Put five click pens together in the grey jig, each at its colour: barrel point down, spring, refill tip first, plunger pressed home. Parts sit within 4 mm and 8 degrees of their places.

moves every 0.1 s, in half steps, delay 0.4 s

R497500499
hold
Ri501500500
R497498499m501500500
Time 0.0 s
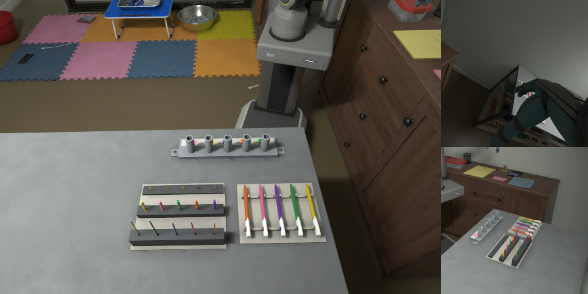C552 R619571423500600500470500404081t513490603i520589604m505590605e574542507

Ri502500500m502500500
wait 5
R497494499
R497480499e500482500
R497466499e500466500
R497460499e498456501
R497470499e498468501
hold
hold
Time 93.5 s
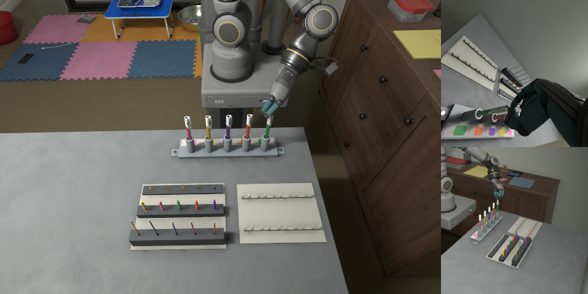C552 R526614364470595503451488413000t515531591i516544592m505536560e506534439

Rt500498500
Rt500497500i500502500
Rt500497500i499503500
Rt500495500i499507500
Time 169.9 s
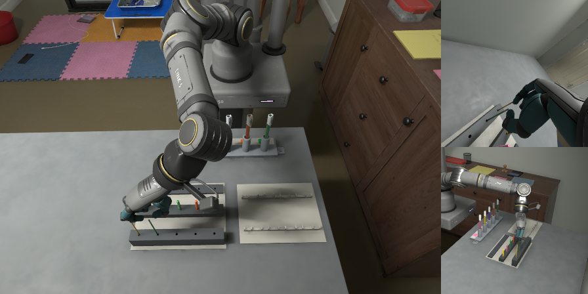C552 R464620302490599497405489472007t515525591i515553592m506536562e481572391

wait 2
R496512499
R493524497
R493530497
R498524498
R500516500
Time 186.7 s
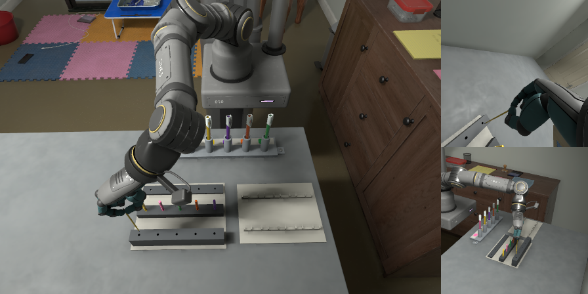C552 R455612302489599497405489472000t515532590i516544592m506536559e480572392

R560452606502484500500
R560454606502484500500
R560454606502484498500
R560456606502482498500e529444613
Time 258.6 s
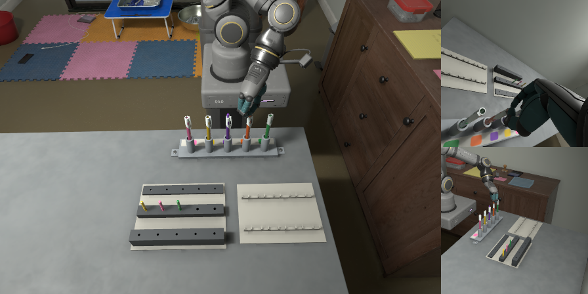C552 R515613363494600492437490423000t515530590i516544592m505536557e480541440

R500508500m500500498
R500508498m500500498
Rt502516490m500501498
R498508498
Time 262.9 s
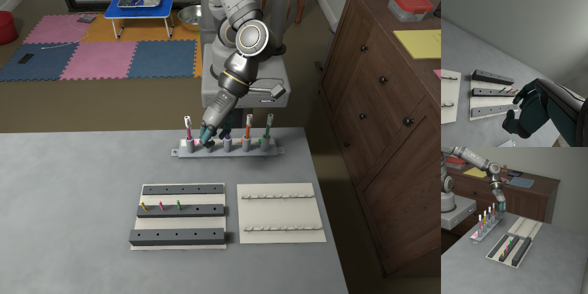C552 R494613341493600494428491431007t514525590i515553592m506536562e489538433

R445556439
R459556458
R476552473
R488536488
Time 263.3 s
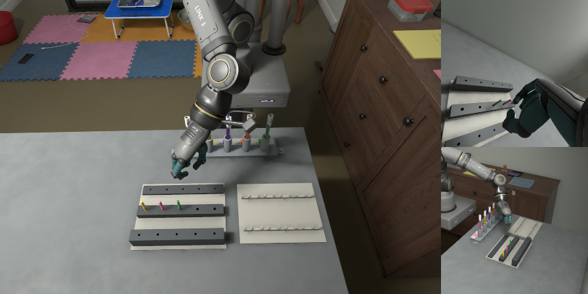C552 R481621326493600493426491433006t515526590i515553592m506536562e480546420

R497520494
hold
R500502500500502500500
hold
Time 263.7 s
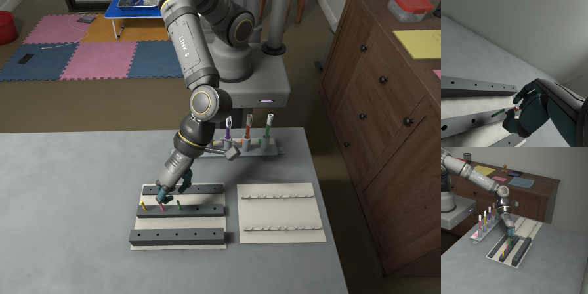C552 R474630319493600494426491433006t515526590i515553592m506536562e475554411

hold
hold
R500512498
R499524496
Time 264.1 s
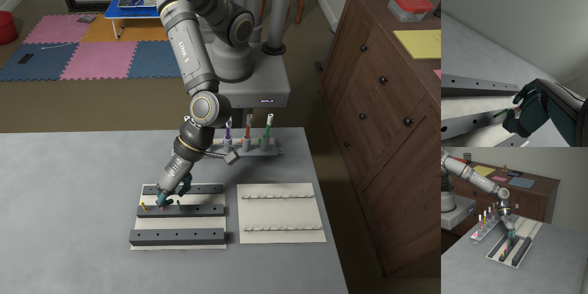C552 R474632318493600493426491433006t515526590i515553592m506536562e474555410

R499530496
R500524498
R500516500
R500510500
hold
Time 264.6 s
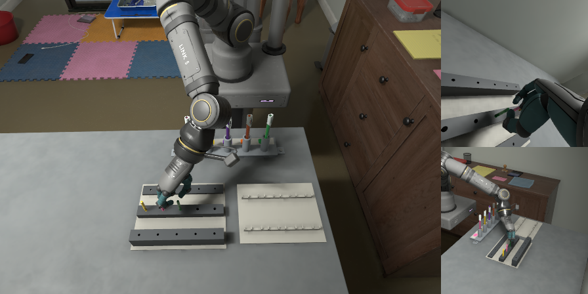C552 R474634318493600494426491434006t515526590i515553592m506536562e474556409

hold
hold
Rt500502500i500497499
Rt500504500i500494500
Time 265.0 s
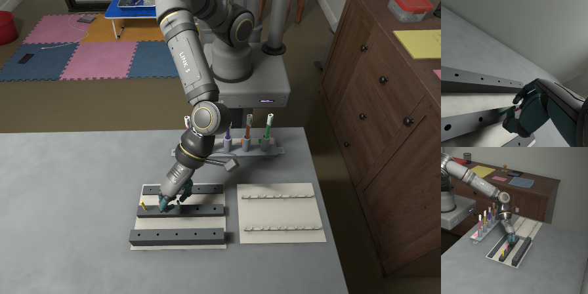C552 R474638318493600494426491434006t515526590i515553592m506536562e473558407

hold
Rt500503500i501495500
Rt500502500i501495500
Rt500502500i501495499
Rt500498500i500499500
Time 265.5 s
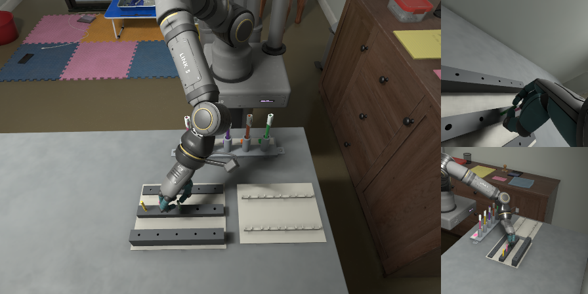C552 R474638318493600493426491434002t515528590i515550592m506536562e473558407

Rt500500499i500499499m500500499
Rm500500498
Rt500503499i500498499m500500497
hold
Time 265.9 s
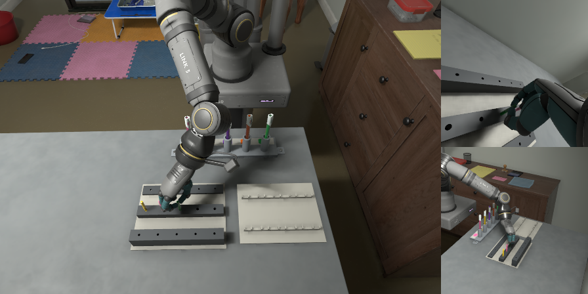C552 R474638318493600493426491434000t515530591i516545592m506536562e473558407

Rm500500498
hold
hold
R500482500
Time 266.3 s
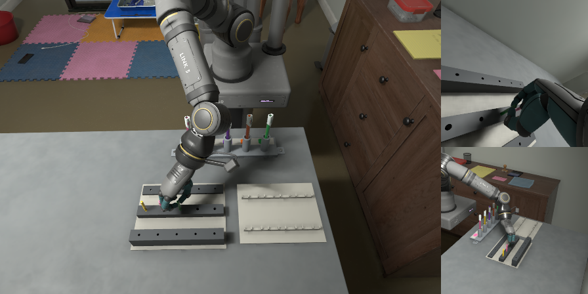C552 R474638318493600493426491434000t515530590i516545592m506536560e473558407

R500464500
R500446500
R503438504
R514436512500498502500
R530438526
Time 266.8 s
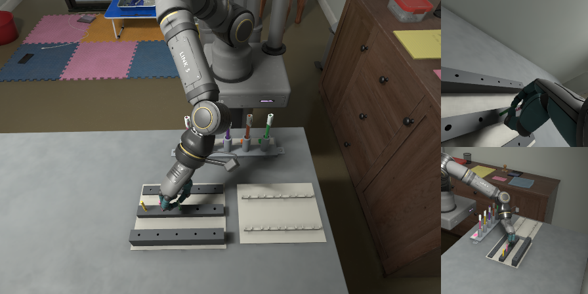C552 R474636318493600493426491434000t514530590i516545592m506537559e473558408

R553442545500496500500e537450545
R570442560
R581444569500496500500
R586446572500496500500
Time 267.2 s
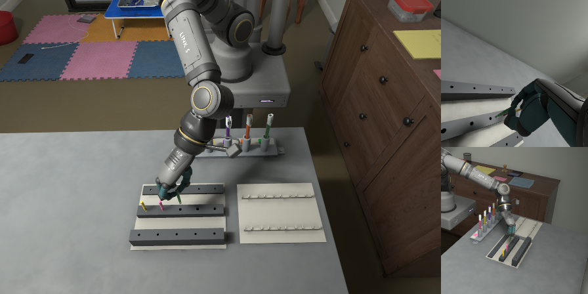C552 R475625319493600493426490433000t514530590i516545592m506536559e475554411

R586446572502496500500
R586448572502496500500e561464572
R586450572502496500500e525480561
R586450572502496500500e484496545
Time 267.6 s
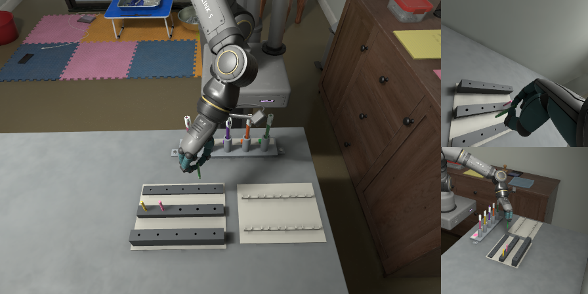C552 R490613331493599492428489431000t514530590i516545592m506536559e485542424

R584446574502496500500e460506530
R584448574502494498500e460510518
R586462574502490498500e469508511
R583480571500488500500e481506505
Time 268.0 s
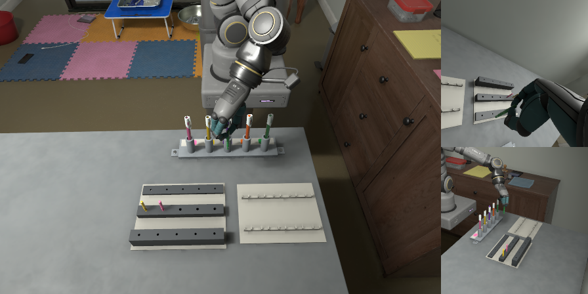C552 R504606343493599492430489430000t514530590i516545592m506536559e493537434

R567502557500488500500
R546516538
R523518519502496498500
hold
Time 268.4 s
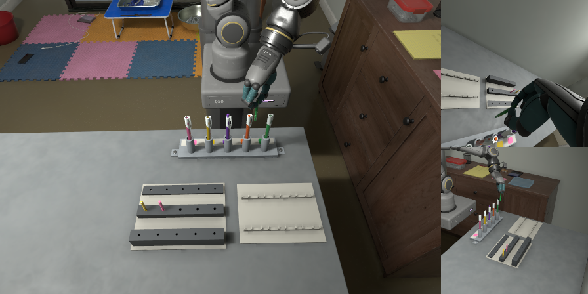C552 R519598357493600493433490426000t514530590i516545592m506536559e486538438

R502504502
hold
hold
hold
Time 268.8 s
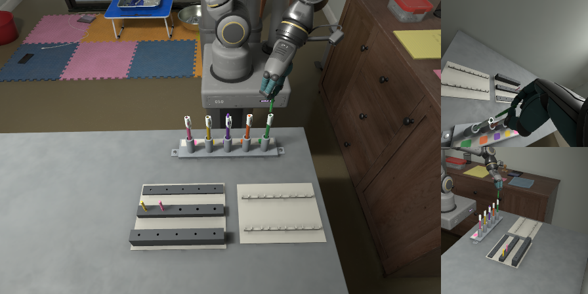C552 R527600363494599492437490423000t514530590i516545592m506536559e486538438

R500506500498500500500
R502514502496500501500
R502516502
R500514500498500500500
R496510499
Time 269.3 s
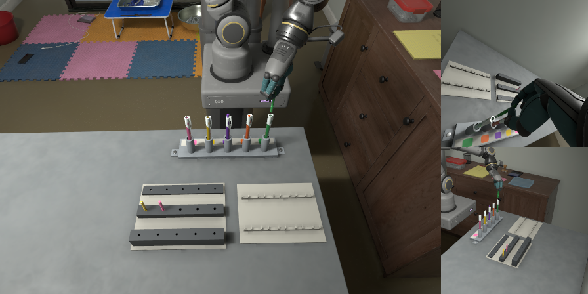C552 R527600364494600492437490423000t514530590i516545592m506536559e486538438

R493510497
R493510497
R498510498
R500512500
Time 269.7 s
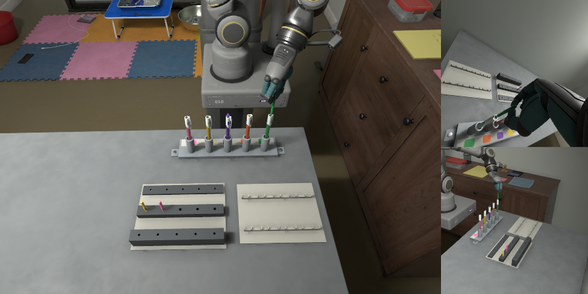C552 R528603364494599491437489423000t514530590i516545592m506536559e487538438

R500514500
hold
hold
R500502498
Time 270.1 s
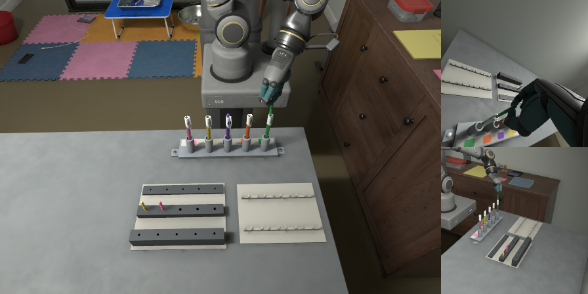C552 R527605364494599490437489423000t514530590i516545592m506536559e487538438

hold
hold
R498516500
R498532500
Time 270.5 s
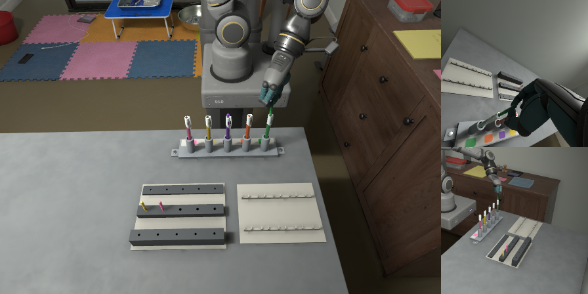C552 R527606364494599490437489423000t514530590i516545592m506536559e488538438

R498540500e515496494
R500536500
R500526500
R498516500
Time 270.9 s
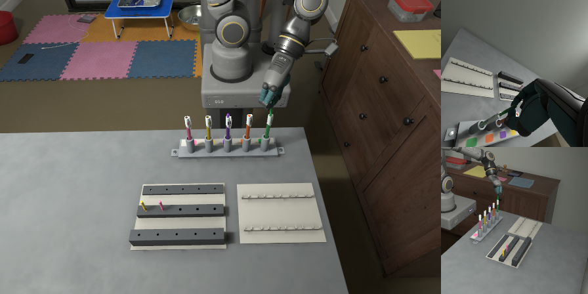C552 R527608364494599490437489423000t514530590i516545592m506536559e489537438

R500510498
R498506498
R498504498
hold
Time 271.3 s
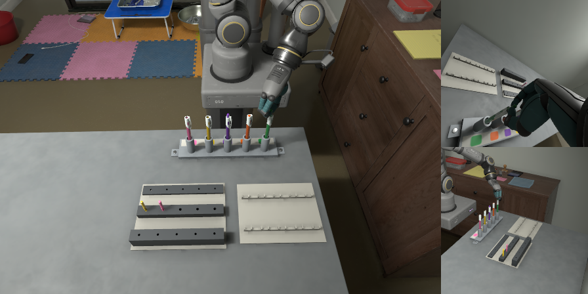C552 R527614364494599490437489424000t514530590i516545592m506536559e492537437

hold
hold
Rt501501500
Ri500499500
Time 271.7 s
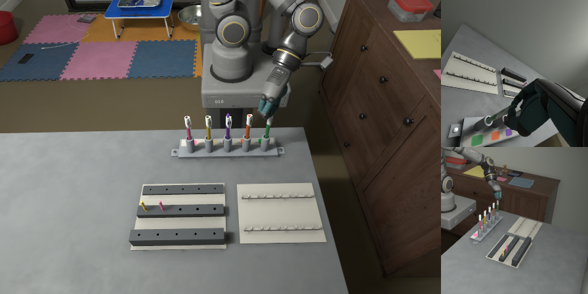C552 R527615364494599490437489423000t514530590i516545592m506536559e493536437

Rt500499500i500501500
hold
Rt500498500i500502500
Rt500497500i500503500
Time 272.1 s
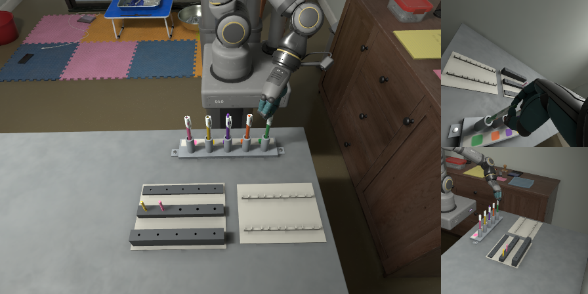C552 R527615364494599490437489423000t515530590i516545592m506536559e493536437

Rt499494500i499506500
Rt500493501i499508500m500500502
Ri499505500m500500503
Rt500500501
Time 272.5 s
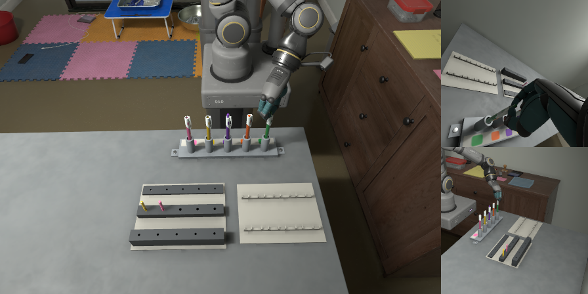C552 R527615364494599490437489423000t515529590i516546592m506536559e493536437

Rt500502500
hold
R500498500
R500494498t500501500
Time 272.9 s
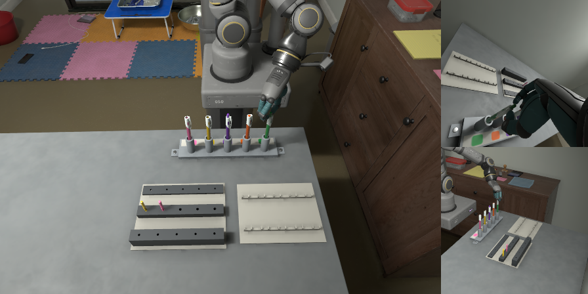C552 R527616364494599490437489423010t514523590i515554592m506536561e493536437

R501490496504500499500m499500501
R499490494
R499492496
R500492498
hold
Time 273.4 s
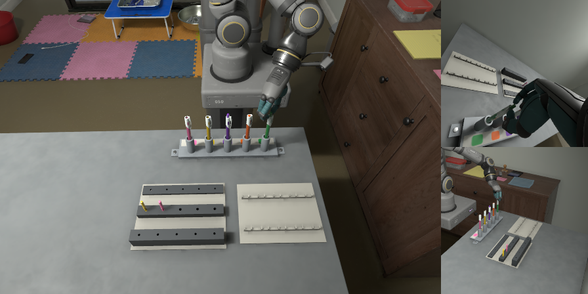C552 R527615364494599490437489423007t514525590i515554592m506536562e493536437

R500496498
R498498498
hold
hold
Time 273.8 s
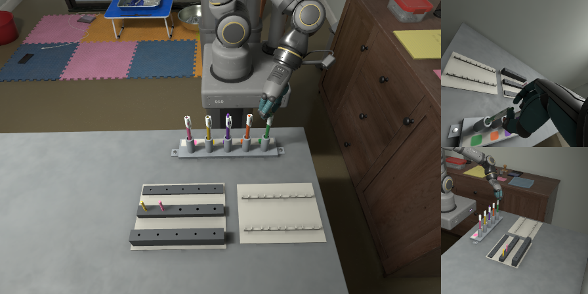C552 R528614363494599492437490423007t514525591i515554592m505536562e493536437

hold
Rt500503500i500496500
Rt500504500i500495500
hold
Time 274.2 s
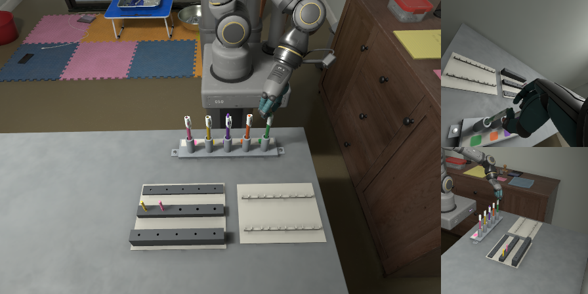C552 R527613363494599492437490423007t514525591i515554592m505536562e492537437

Ri501495500
Rt500502500i501495500
Rt500502500i501495500
Rt500503500i500495499
Rt500504500
Rt500502500
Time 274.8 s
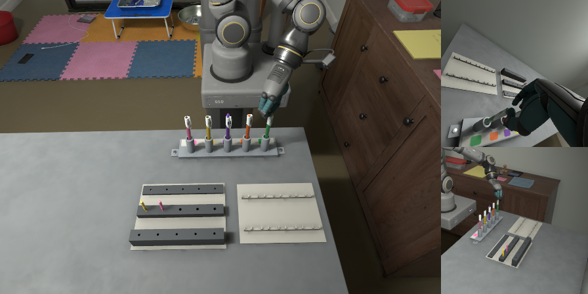C552 R527613363494599492437490423001t514529591i515549592m505536562e492537437

Rt501501498m500500499
Rt501502498i501496498m500500497
Rt501503498i501495498
Ri501496498m500500497
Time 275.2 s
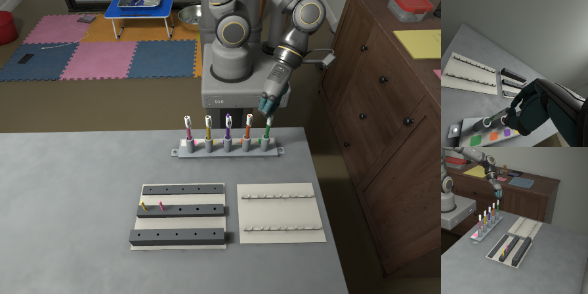C552 R527613363494599492437490423000t514531591i516545592m505536562e492537437

Rt500504498m500500497
Rt500507497i501494496
R500504498t501512494i502489493m500500498
R500506498t502516490i503486489m500500498
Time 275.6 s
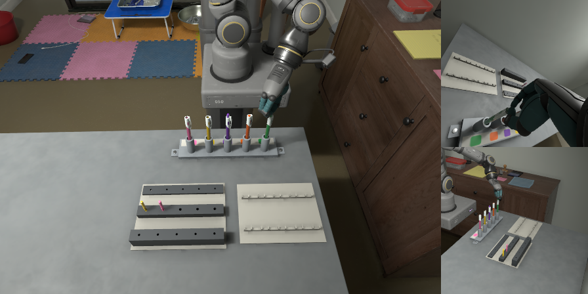C552 R527613363494599492437490423000t515530591i516544592m505536560e492537437

R500508500m500500497
R498508500t502516490i503485489
R498508498
R498508498m500501498
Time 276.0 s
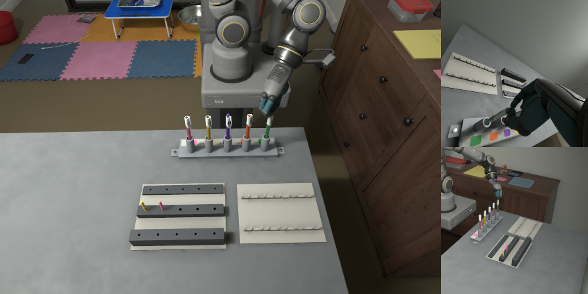C552 R527613363494599492437490423000t515531591i516544592m505536557e492537437

hold
R498506498
R498508498
hold
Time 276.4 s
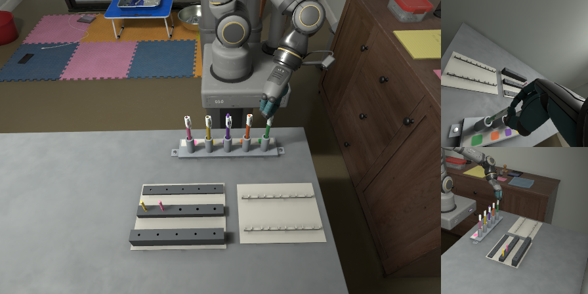C552 R528614363494599492437490423000t515531591i516544592m505536554e493536437

R500508500
hold
hold
hold
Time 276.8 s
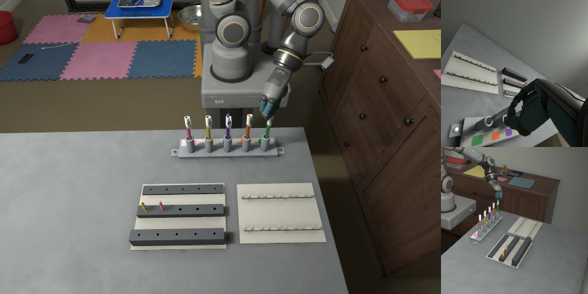C552 R527615363494599492437490423000t515531591i516544592m505537553e494536437

hold
R500504498
R500500498
R500498498
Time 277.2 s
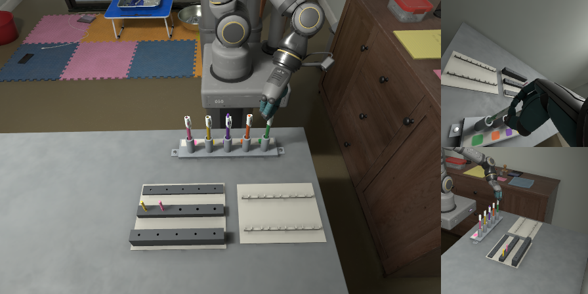C552 R527615364494599492437490423000t515531590i516544592m505537553e494536437

R500496498
hold
hold
hold
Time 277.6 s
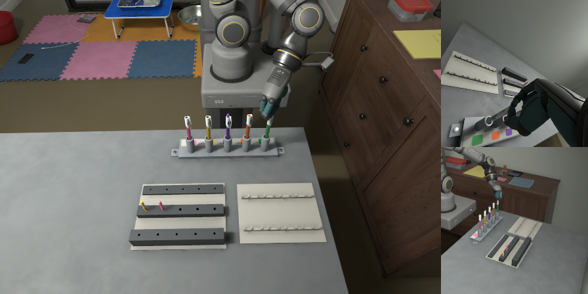C552 R527615363494599492437490423000t515531591i516544592m505537553e494536437

R500498498
R500496498
R500494498
R498494498
R498492500
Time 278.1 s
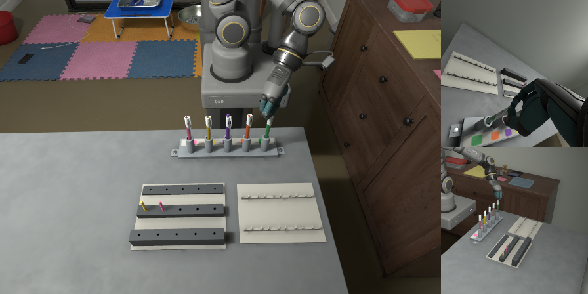C552 R528614363494599492437490423000t515531591i516544592m505537553e494536437

R500490500
R500490498
R500490498
hold
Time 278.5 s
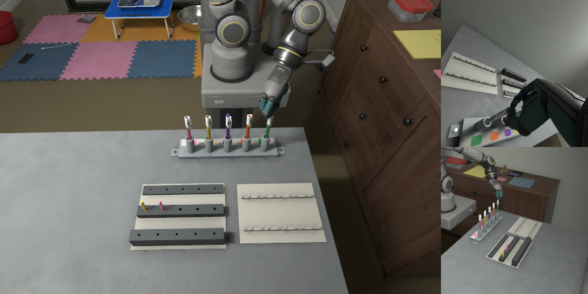C552 R527613363494600492437490423000t515531591i516544592m505537553e493536438

hold
hold
R498506498
R498510498
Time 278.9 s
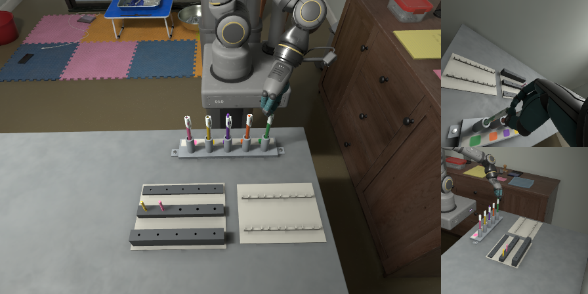C552 R528612363494599492437490423000t515531591i516544592m505537553e492537438

R498512498
Rt501512493i502488491
R500504500t501504498i501496497
Rt500499500i500501500
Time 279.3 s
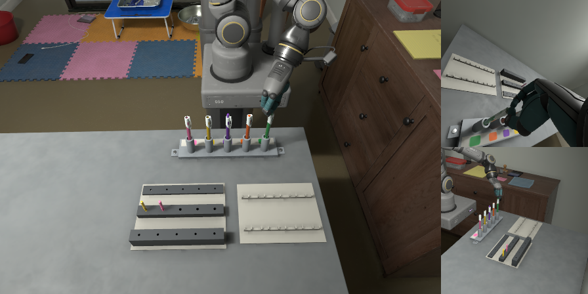C552 R528612363494599492437490423000t515531591i516544592m505537553e492537438

Rt500498500
Rt500497500i500502500
Rt500497500i500503500
R498500498t500494500i499508500m500499503
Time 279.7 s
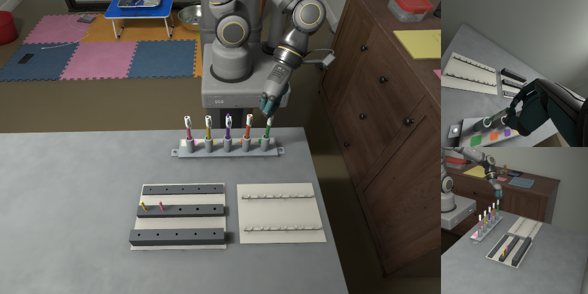C552 R528613363494599492437490423000t515531591i517544592m505537553e493536438

Rt500496500m500500505
Rt500498500m500500505
Rm500500505
Rt500501500m500500505
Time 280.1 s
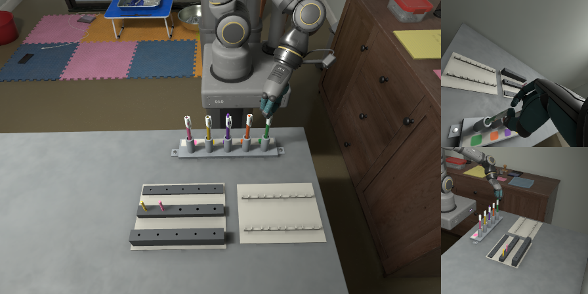C552 R528613364494599492437490423001t515528591i516546592m505537553e493536438

hold
R500498498
R500496498i499500499m500500501
R500494498
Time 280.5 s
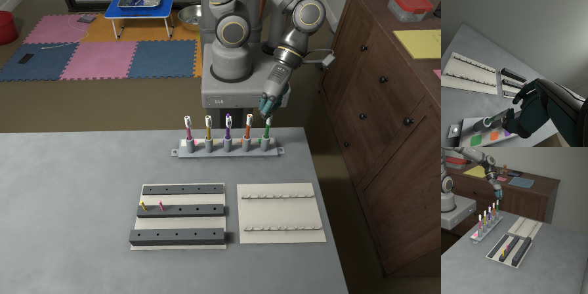C552 R527613363494599492437490423007t515525591i515553592m505537559e493536438

R498494500
hold
hold
hold
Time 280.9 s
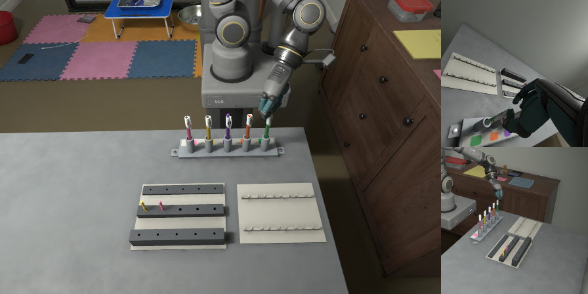C552 R528613363494599492437490423007t515526591i515553592m505537562e493536438

R493484493e485504496
R482472487500502500500e477506497
R453474467500506500500e480506499
R425488446500510500500e492502501
R407500433500514500500e508498499
